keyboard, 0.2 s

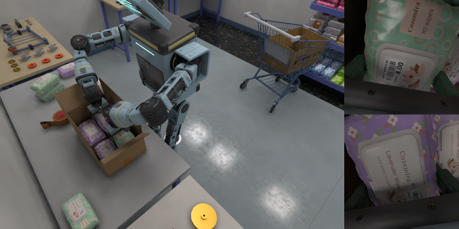R -446 978 899, 5 100 4, -75 7 -66, 97. L -304 980 744, 4 100 5, -75 7 -66, 94. Base. Camera 1098, -1 73 68, 100 1 0

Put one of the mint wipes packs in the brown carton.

R> x4 L> x4
